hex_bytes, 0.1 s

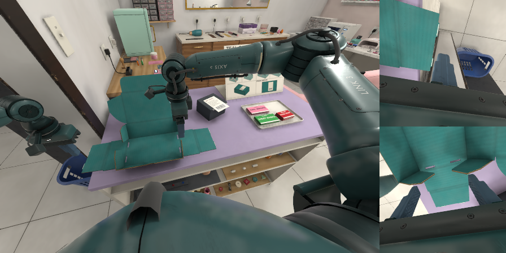R -38 339 341, 0 100 0, -19 0 98, 90. L -433 410 264, 1 100 1, -98 1 -19, 0. Base. Head -14 46. Camera 457, 0 72 70, 100 0 0

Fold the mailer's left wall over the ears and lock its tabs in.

8068018398008008002D7800800800800800800FFF800800800800800
